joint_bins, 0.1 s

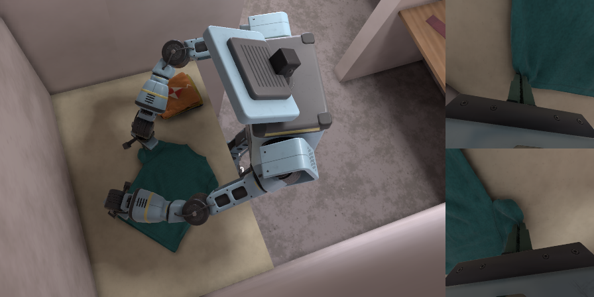R joints 87 4 -113 67 86 -63 -160, 484 -18 44, 3 -1 -100, 71 -70 3, 3. L joints 67 19 -60 42 57 -76 -111, 595 262 32, 5 -2 -100, -77 63 -5, 3. Torso joints 511. Base. Camera 381 623 1670, -13 -35 -93, -99 10 11

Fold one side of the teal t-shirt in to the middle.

132 128 128 136 126 124 139 0 125 135 129 144 126 128 136 1 128 128 128 128
